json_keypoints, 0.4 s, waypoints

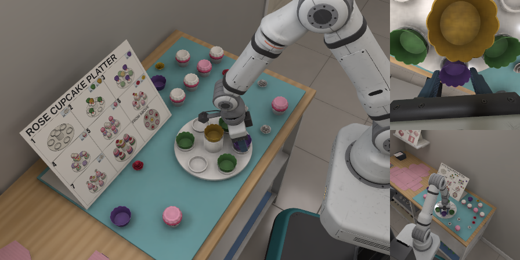R 438 -5 63, -24 -11 -96, 41 -91 0, 56. Camera 325 736 1096, 20 -56 -80, -95 -32 -1
{"arm": {"points": [466.4, 8.3, 178.5, 422.1, 29.8, 62.6, 453.5, -39.8, 62.8]}}

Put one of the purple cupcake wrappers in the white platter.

{"arm": {"points": [466.7, 8.5, 167.4, 423.1, 28.9, 51.5, 453.5, -38.3, 51.7]}}
